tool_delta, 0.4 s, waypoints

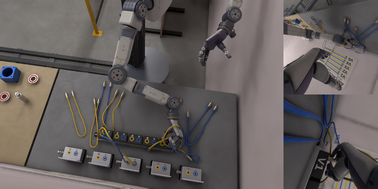R 124 1123 179, -58 37 -73, 76 -7 -64, 11, tips 18 28 107, 17 66 108, 7 43 75, -10 40 66, -21 39 59. L 337 854 529, 0 -2 -100, 85 -52 1, 96, tips 15 12 123, 21 -106 124, 4 -106 125, -13 -107 122, -28 -104 102. Base. Camera 1184, -1 92 38, 100 1 0

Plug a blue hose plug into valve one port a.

R495500467500500500545t498470518i498532518m499501500r500500500l500500500 L500499501t500500500m500500500 B500500500
